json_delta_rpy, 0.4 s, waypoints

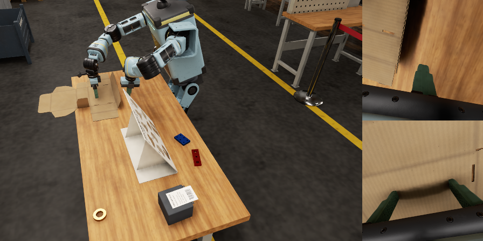R 534 -4 815, 1 0 -100, 0 -100 0, 103. L 342 187 876, 16 -9 -98, -99 -2 -16, 0. Base. Camera 532 1650 1810, -28 -74 -62, -94 33 3

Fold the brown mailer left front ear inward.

{"right": {"position": {"x": -4.8, "y": -2.5, "z": -19.1}, "rotation": {"roll": -3.1, "pitch": 0.8, "yaw": 0.4}, "grip": 0.95}, "left": {"position": {"x": 56.8, "y": 13.9, "z": -55.9}, "rotation": {"roll": 1.3, "pitch": -6.5, "yaw": 0.1}}, "base": {"forward": 0.0, "left": -0.1, "turn_left": 0.0}}
